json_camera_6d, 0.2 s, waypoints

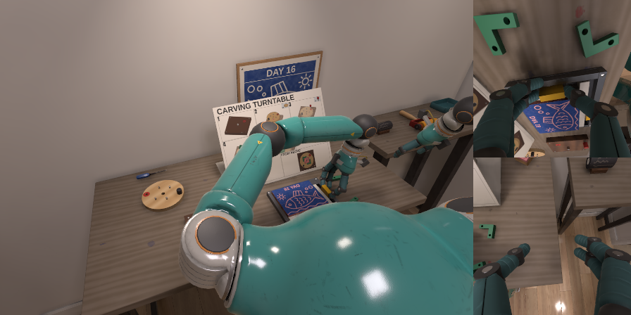R 568 -21 869, -7 41 91, 95 -26 19, 70, tips 0 -44 146, 12 43 146, -12 43 147. L 309 104 875, -23 82 53, 11 56 -82, 32, tips 0 26 146, 12 -21 146, -12 -26 147. Base. Camera 1471, -4 -80 -59
{"right": {"position": [0.568, -0.021, 0.869], "rotation": [-0.309, -0.877, 0.368, 0.948, -0.256, 0.187], "gripper": 0.070, "thumb": [0.000, -0.044, 0.146], "index": [0.012, 0.043, 0.146], "middle": [-0.012, 0.043, 0.147]}, "left": {"position": [0.309, 0.104, 0.875], "rotation": [0.967, 0.128, 0.222, 0.114, 0.561, -0.820], "gripper": 0.032, "thumb": [0.000, 0.026, 0.146], "index": [0.012, -0.021, 0.146], "middle": [-0.012, -0.026, 0.147]}, "base": [0.000, 0.000, 0.000]}

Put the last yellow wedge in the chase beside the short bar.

{"right": {"position": [0.568, -0.021, 0.869], "rotation": [-0.311, -0.875, 0.370, 0.948, -0.257, 0.188], "gripper": 0.070, "thumb": [0.000, -0.044, 0.146], "index": [0.012, 0.043, 0.146], "middle": [-0.012, 0.043, 0.146]}, "left": {"position": [0.309, 0.105, 0.876], "rotation": [0.966, 0.131, 0.222, 0.114, 0.556, -0.824], "gripper": 0.034, "thumb": [0.000, 0.027, 0.146], "index": [0.012, -0.022, 0.146], "middle": [-0.012, -0.027, 0.147]}, "base": [0.000, 0.000, 0.000]}
